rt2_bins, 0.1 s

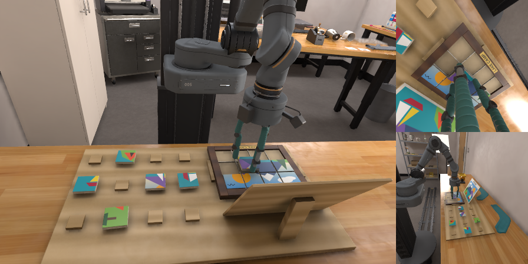R 444 120 54, 0 0 -100, -100 0 0, 59. Base. Camera 931 -130 483, -81 16 -56, 14 99 8

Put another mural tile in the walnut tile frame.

0 128 128 127 128 128 129 159 128 128 128
